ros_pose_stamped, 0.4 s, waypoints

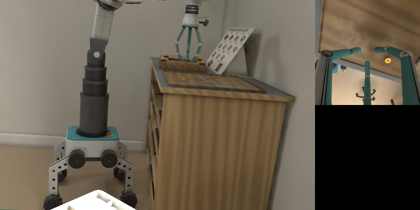R 399 -396 893, 1 1 -100, -33 -94 -1, 39, tips 0 -26 200, 23 13 199, -23 13 200. Base. Camera -67 -1784 1016, 23 94 -23, 97 -22 8
pose: {position: {x: 0.3994, y: -0.3956, z: 0.8929}, orientation: {x: -0.986, y: 0.167, z: -0.002, w: 0.004}}
gripper: {position: 0.0395}
thumb: {thumb_x: 0.0000, thumb_y: -0.0263, thumb_z: 0.1997}
index: {index_x: 0.0227, index_y: 0.0128, index_z: 0.1992}
middle: {middle_x: -0.0227, middle_y: 0.0128, middle_z: 0.1999}
base: {forward: 0.0000, left: 0.0000, turn_left: 0.000}

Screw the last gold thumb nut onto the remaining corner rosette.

pose: {position: {x: 0.3589, y: -0.4765, z: 0.8792}, orientation: {x: -1.000, y: 0.026, z: -0.001, w: 0.000}}
gripper: {position: 0.0393}
thumb: {thumb_x: 0.0000, thumb_y: -0.0262, thumb_z: 0.1997}
index: {index_x: 0.0229, index_y: 0.0128, index_z: 0.1992}
middle: {middle_x: -0.0226, middle_y: 0.0127, middle_z: 0.1999}
base: {forward: 0.0000, left: 0.0001, turn_left: 0.000}
